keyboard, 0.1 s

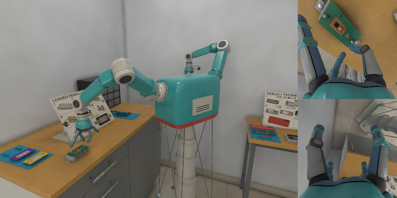R 359 274 1661, 0 100 0, -82 0 -58, 126, tips 0 -73 123, 72 0 123, 0 72 123, -72 0 123. L -350 466 898, 0 100 -1, -90 0 43, 16, tips 0 15 124, 97 0 108, 0 -15 124, -96 0 109. Base. Camera 536, 0 26 97, 100 2 0

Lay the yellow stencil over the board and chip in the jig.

L> d1 x1
